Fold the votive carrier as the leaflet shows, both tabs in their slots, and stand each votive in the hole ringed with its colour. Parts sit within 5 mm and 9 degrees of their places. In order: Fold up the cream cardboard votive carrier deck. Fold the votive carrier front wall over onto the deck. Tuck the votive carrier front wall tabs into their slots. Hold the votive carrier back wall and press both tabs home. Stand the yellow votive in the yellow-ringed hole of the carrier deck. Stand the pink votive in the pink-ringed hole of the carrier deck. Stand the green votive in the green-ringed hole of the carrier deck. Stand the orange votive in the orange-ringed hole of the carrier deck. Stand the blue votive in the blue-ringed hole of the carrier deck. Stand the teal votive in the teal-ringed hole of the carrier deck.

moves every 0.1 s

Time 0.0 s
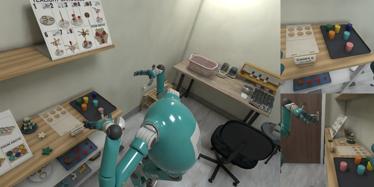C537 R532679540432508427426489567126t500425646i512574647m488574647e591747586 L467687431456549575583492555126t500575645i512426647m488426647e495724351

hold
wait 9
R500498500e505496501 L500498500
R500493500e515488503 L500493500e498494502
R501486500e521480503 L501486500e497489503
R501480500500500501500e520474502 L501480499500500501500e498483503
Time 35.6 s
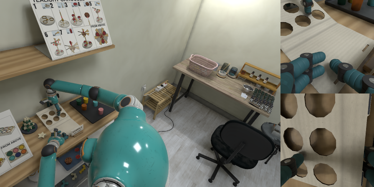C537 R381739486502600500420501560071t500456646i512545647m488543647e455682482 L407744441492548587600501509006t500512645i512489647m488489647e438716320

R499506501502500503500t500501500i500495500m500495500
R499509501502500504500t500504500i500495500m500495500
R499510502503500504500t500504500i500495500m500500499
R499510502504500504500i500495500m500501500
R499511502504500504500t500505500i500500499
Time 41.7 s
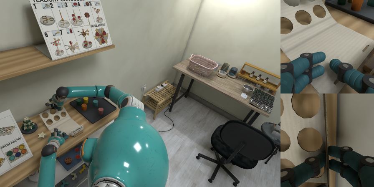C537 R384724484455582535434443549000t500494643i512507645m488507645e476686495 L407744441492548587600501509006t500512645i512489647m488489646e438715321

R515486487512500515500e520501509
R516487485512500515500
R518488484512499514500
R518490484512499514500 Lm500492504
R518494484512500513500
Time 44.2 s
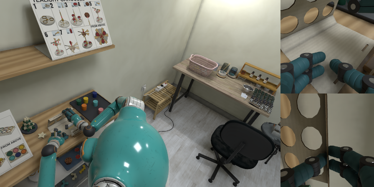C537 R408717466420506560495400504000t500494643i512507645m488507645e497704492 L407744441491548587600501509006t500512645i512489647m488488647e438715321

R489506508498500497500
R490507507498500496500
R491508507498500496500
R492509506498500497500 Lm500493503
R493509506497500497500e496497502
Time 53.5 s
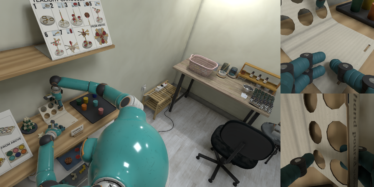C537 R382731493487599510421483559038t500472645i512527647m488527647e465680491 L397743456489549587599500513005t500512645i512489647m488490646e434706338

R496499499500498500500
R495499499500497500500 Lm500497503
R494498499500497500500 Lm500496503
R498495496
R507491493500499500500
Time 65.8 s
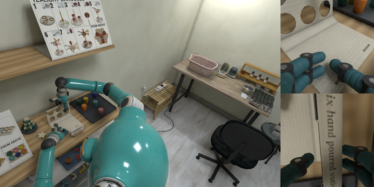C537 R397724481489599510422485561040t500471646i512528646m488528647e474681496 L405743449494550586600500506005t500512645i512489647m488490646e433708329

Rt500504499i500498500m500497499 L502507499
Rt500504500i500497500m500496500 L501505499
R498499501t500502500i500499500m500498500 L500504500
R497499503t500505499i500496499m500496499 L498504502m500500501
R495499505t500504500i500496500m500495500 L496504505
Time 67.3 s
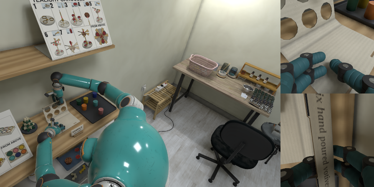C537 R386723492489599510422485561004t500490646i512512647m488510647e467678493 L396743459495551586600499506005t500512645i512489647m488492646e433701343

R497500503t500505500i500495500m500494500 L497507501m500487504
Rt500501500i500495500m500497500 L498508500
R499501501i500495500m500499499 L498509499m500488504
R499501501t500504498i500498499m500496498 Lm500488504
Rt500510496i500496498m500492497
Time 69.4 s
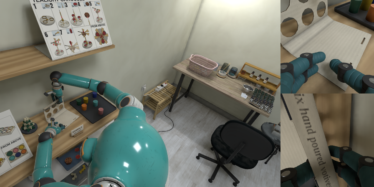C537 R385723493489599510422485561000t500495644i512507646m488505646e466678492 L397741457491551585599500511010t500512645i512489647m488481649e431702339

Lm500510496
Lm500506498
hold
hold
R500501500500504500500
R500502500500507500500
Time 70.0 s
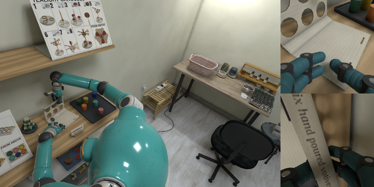C537 R385723493489599510424485563000t500495644i512507646m488505646e466678492 L397741457491551585599500510006t500512645i512489647m488488647e431702339

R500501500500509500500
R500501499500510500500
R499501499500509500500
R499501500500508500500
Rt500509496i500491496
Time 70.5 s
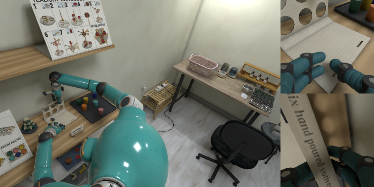C537 R385723492491599511435485575000t500495644i512507646m488505646e464678491 L397741457491551585599500510006t500512645i512489647m488489647e431702339

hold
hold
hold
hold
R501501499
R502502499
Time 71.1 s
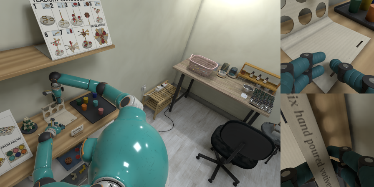C537 R385723492491599511436485575000t500495644i512507646m488504646e465678491 L397741457491551585599500510006t500512645i512489647m488489647e431702339

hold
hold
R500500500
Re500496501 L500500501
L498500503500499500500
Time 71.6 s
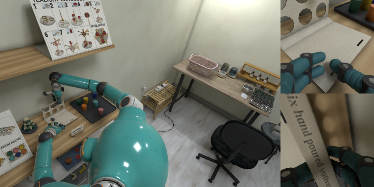C537 R386723492491599511436485575000t500495644i512507646m488504646e465678492 L397741457491551586599500511006t500512645i512489647m488489647e431702339

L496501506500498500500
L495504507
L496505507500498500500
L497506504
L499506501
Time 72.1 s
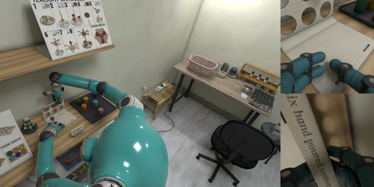C537 R386723492491599511436485575000t500495644i512507646m488504646e465678492 L394743460489551585599500514006t500512645i512489647m488489646e432700343

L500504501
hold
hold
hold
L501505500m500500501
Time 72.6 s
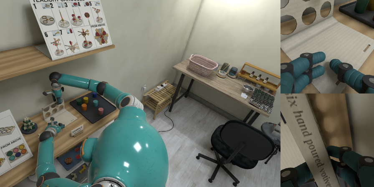C537 R386723492491599511436485575000t500495644i512507646m488504646e465678492 L394743460488551585599500514006t500512645i512489647m488489646e433700344

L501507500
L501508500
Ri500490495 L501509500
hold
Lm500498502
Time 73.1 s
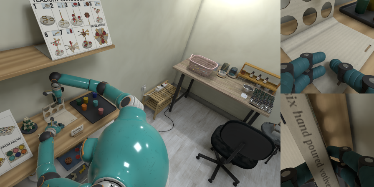C537 R386723492491599511436485575000t500495644i512506645m488504646e465678492 L394743460488550586599500514005t500512645i512489647m488490645e433700344

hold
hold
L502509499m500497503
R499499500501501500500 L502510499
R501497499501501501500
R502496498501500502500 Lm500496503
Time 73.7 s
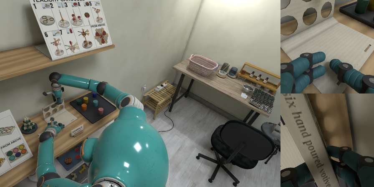C537 R386723492490599512437484576000t500495644i512506645m488504646e465678492 L394743460488550586599501514005t500512645i512489647m488491646e433700344

R503495498502500503500 L502510500
R504495497503500504500
R506496495504500505500 Lm500495503
R507497494505499506500 L502509500
R509497493505499507500 Lm500494503
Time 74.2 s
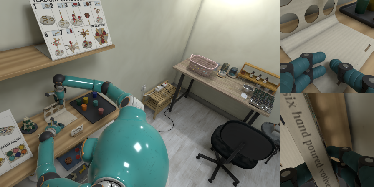C537 R389721489482597518438474574000t500495644i512506645m488504646e472679496 L394743460488550586599501514005t500512645i512489647m488491646e433700344

R510498493506500508500
R511499492507500509500
R513500491507500509500 Lm500493503
R513501491508500510500 Lm500493504
R514504491509500511500m500493497
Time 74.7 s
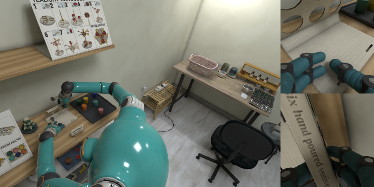C537 R396720485464588530445454570000t500495645i512506645m488504646e483682500 L394743460488550586599501514005t500512645i512489647m488491646e433700344

R514506490509500512500 Lm500492504
R514507489509499513500 Lm500491504
R514509490510499513500
R513510491510500512500 Lm500490504
R512510491509500512500
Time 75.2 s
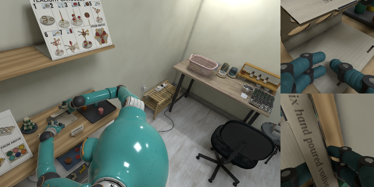C537 R404724480444570544460431560000t500495645i512507645m488503646e495687501 L394743460488550586599500514005t500512645i512489647m488491646e433700344

R511510491508499511500 Lm500489504
R509511492508499510500
R508511493507499510500 Lm500488505
R507510494507499509500e510512495
R505508496505500506500e506509496 Lm500488505
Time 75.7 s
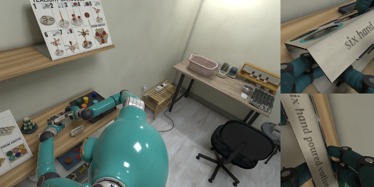C537 R409728477431551552475417549000t500495644i512507646m488503646e502695499 L394743460488550586599500514005t500512645i512489647m488491646e433700344

Re502505498 Lm500487505
R500502499
Rt500509496m500492496
Lm500486505
R499501500
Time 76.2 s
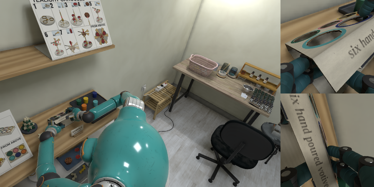C537 R409729476430548553478415548000t500495645i512507646m488503646e503696499 L395743460488550586599500514005t500512645i512489647m488491646e433701344

R497500501499499496500t500505498i500495498m500496498 Lm500485505
R495497502497498490500t500500499i500499500m500500501
R493494503495498486500t500498500i500501500m500502500 Lm500485505
R491493504494497485500t500497500i500502500m500503500 L499510498m500485505
R490493505494497484500t500499500i500500499m500500499
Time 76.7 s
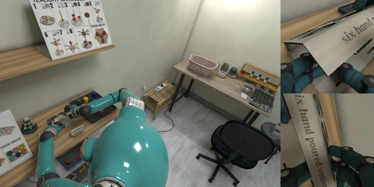C537 R407727477438562548462423551000t500493645i512509646m488505646e499691501 L395743460488550586599500513005t500512645i512489647m488490646e433701344

R490494506493497484500t500499500i500501499m500501499e483480506 Lm500485505
R489494506493496485500t500492500i500508499m500510499 Lm500485505
R488493507492495484500t500487500i500513500m500515500 L499511499
R486493509491495484500t500490500i500510500 Lm500485505
R485493511492496484500t500491500i500507501m500513500
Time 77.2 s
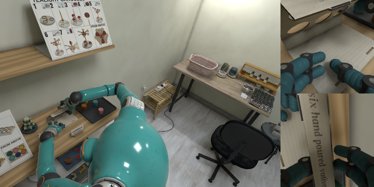C537 R402724480456583535438444555020t500482645i512520646m488518646e490681502 L395743460488550586599500513006t500512645i512489647m488489646e433701344

R486495512492497486500t500493501i500506501m500508501 Lm500485505
R486496512491498489500i500503501m500504501
R487497511491499491500t500496500i500503500m500502500
R487498511492500492500
R487500511494501493500t500497500i500502500m500501500
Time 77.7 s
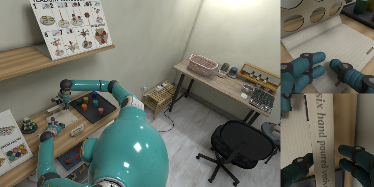C537 R395722485474595520426467559033t500475645i512525646m488525646e480678500 L395743460488550586599500514006t500512645i512489647m488489646e433701344

R488501511495500494500t500498500
R488502511495500494500t500498500i500502500m500502500 Lm500484505
R488503511496500495500m500501500
R488505510496500496500t500498500i500502500m500502500
R489507510497500497500
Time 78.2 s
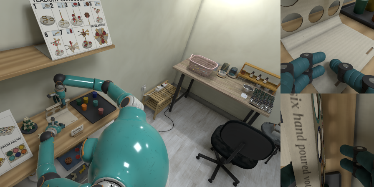C537 R389723490485598512423481561038t500472645i512527647m488527647e471677496 L395743460488550586599500514006t500512645i512489647m488489646e433701344

R492506508498500498500
hold
hold
R499502501
hold
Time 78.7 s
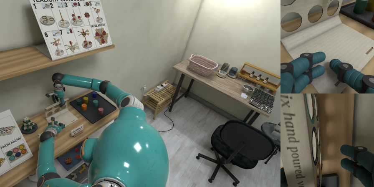C537 R387724492487599510423483561040t500471645i512528647m488528647e469677495 L395743460488550586599500513006t500512645i512489647m488489646e433701344

R501499499
R505495496
R508494494t500501500m500499500
R509495492
R510497491500500499500t500502500i500498500m500498500
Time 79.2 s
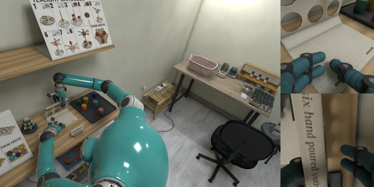C537 R391722489487599511423483561039t500471645i512528647m488527647e471676496 L395743460488550586599500513006t500512645i512489647m488489646e433701344

R511499491t500501500i500499500m500499500
R512500491500500500500
R513502490
R514506488501500501500
R515508487
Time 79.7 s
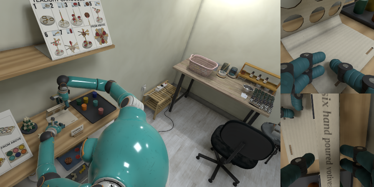C537 R399722483486598512423482561037t500472645i512527647m488526647e477678499 L395743460488550586599500513006t500512645i512489647m488489646e433701344

R516509486501500501500e514501505
R517511486501500501500
R516513486501500501500 Lm500484506
R514514488501500502500
R511512491502500502500 L498508498
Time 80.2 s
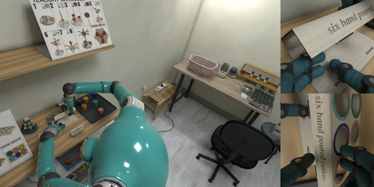C537 R408727476482597514424477561037t500472645i512527647m488527647e485680501 L395743460488550586599500513006t500512645i512489647m488489647e433700344

R507510495 L498505498
R503507497 L498501499
R502505498500499500500 L498499499m500488503
L499498497m500492501
R501502499500500501500 L501497495m500498499
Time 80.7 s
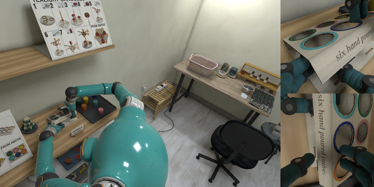C537 R410731474481597516424475560037t500472645i512527647m488527647e487681502 L394742460488551585599500514012t500512645i512489647m488476652e432700343

R501502498 L501497492m500509497
R502503499501500500500 L501499486m500512496
R502504499 L502498481m500511496
R502505499 L503495478
R502506498500500501500 L503492478m500503499
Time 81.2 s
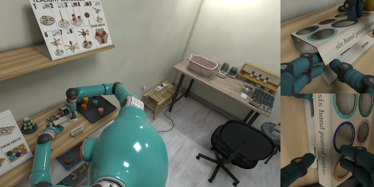C537 R411732474480597516424474560037t500472645i512527647m488527647e488682502 L395740452488551585599500514007t500512645i512489647m488487647e429703333

R503508497501500501500 L502491479
R504509497501500501500 L501490482
R504510497501500501500 L502493486
R505512496502500502500 L502495491
R505513496502500502500
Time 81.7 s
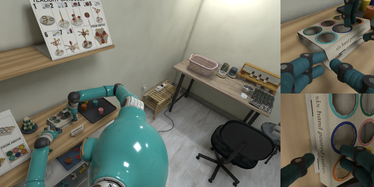C537 R413736472477596519425470559037t500472645i512527647m488527647e490684501 L397735443489551585599500514006t500512645i512489647m488489647e428704323

R505511497501500501500
hold
hold
L500501500
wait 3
L500501500
hold
hold
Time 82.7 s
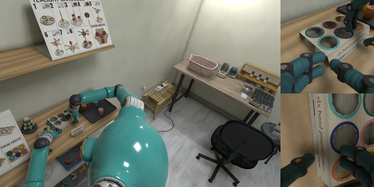C537 R414739471476595519425469559037t500472645i512527647m488527647e491686501 L397735443489551585599500513006t500512645i512489647m488489647e428704322

R500502500503500503500
R500504500505500505500
R501504499505500505500
R500503499504500505500i500499500m500499500
hold
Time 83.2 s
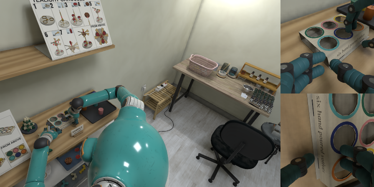C537 R414740471468591526428459557037t500472645i512527647m488527647e493687501 L397735443489551585599499513006t500512645i512489647m488489647e428704322

R499501500502500502500i500499500
R499501501t500503499i500497499m500497499
R500501501501500501500t500506499i500496499m500495499
R499501501t500508498i500494499m500494499
R499502500499500499500t500505499i500497499m500497499
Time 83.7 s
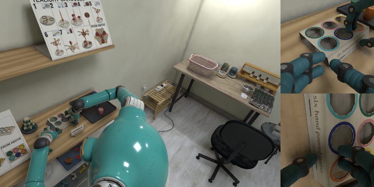C537 R414740471466590528430456556028t500477644i512523646m488523646e493688501 L397735443489551585599499513006t500512645i512489647m488489647e428704322

R499502500498500498500t500498501i500501501m500502501
R500501500498500498500
R500501500i500503502
Ri500502501m500502501
Rm500502501
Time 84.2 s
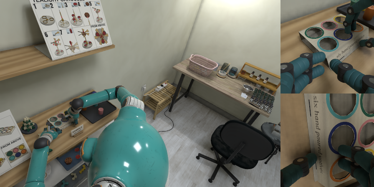C537 R413741471468591526429459557031t500476645i512524647m488524647e493688501 L397735443489551585599499513006t500512645i512489647m488489647e428704322

hold
R500501500
Ri500499500
Rm500500501
R499501500501500501500m500499500
R499501501502500502500t500501500i500498499m500498499
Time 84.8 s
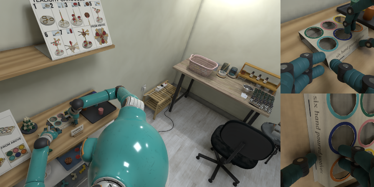C537 R413741471467591527429458556031t500476645i512524647m488524647e493688501 L397735443489551585599499513006t500512645i512489647m488489647e428704322

R500501501502499502500t500500501m500498499
Rt500503499i500496499m500496499
R500501500501500501500t500505499i500496499m500495499
Rt500501500i500499500m500499500
hold
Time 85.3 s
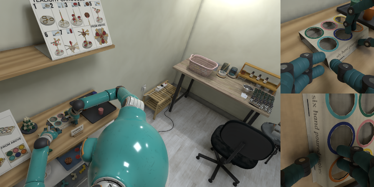C537 R413741472465589528430455555027t500478645i512522646m488522646e494688501 L397735443489551585599499513006t500512645i512489647m488489647e428704322

Rt500498501
Ri500500501
Rt500501500
R499501500501500501500t500501500
R499501501i500499500
Rt500504499i500496499m500497500
R499501501501500501500t500506498i500495498m500496499
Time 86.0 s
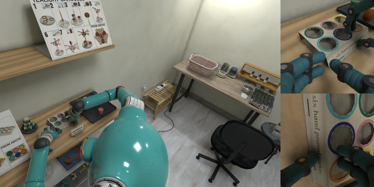C537 R413741472464588529430453555027t500478646i512522647m488522646e494688501 L397735443489551585599499513006t500512645i512489647m488489647e428704322

Rm500495499
R499501501501500501500i500496499
hold
hold
R499501501500500501500
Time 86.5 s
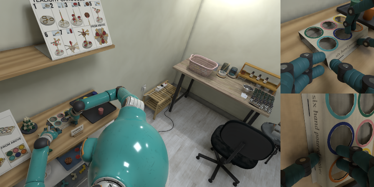C537 R413741472462588530431452554024t500479645i512521646m488521646e494689501 L397735443489551585599499513006t500512645i512489647m488489647e428704322

R499501501501500501500
R499501501501500501500
R499502501501500501500
R500502501501500501500
R500501501
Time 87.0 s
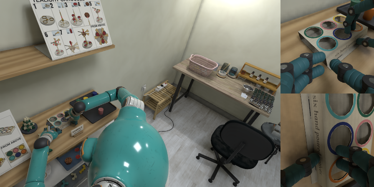C537 R413741472460586532432449553023t500480645i512520646m488520646e494689500 L397735443489551585599499513006t500512645i512489647m488489647e428704322

hold
hold
R500501501499500499500
R500501500498500498500t500503500i500498500
R501501500498500497500t500501500i500499500m500499500
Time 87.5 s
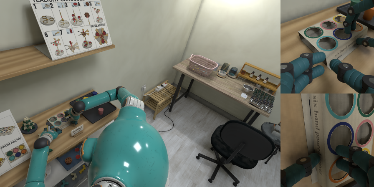C537 R413741472462587530431451554023t500481645i512521646m488520646e494689501 L397735443489551585599499513006t500512645i512489647m488489647e428704322

R501501500498500497500t500499500i500501500m500501500
R501501500497500497500t500498500m500501500
R501501499497500497500t500499500i500499500m500499500
R501501499498500497500t500498500i500500499m500501500
R501501499498500497500t500497500i500502500m500502500
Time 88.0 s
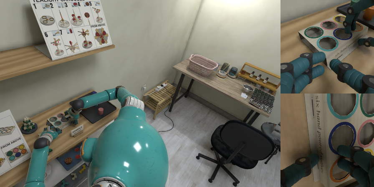C537 R413741471466590527429457556027t500479645i512523646m488523646e493688501 L397735443489551585599499513006t500512645i512489647m488489647e428704322

R501501499497500497500
R501501499497500497500t500497500i500503500m500502500
R501501500498500497500m500502500
R501501500498500498500
Rt500499500
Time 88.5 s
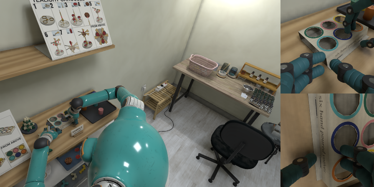C537 R414741471470592524427462557034t500475645i512527646m488527646e493687501 L397735443489551585599499513006t500512645i512489647m488489647e428704322

R500501500499500499500
Ri500499500m500499500
hold
Ri500499500m500499500
R500501501502500502500t500503500i500497500m500497500
R499502501504500504500t500505499i500496499m500496499
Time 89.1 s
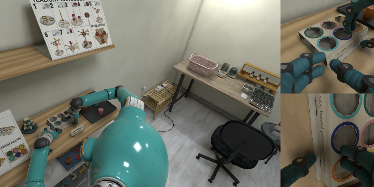C537 R414741471469592525428461557034t500475645i512527646m488527646e493688501 L397735443489551585599499513006t500512645i512489647m488489647e428704322

R499501501504500505500
R499501501503500504500t500504499i500496499m500496499
R499501501503500503500i500497500
R500501500503500503500t500502500m500497500
R500501500502500503500t500502500i500498500
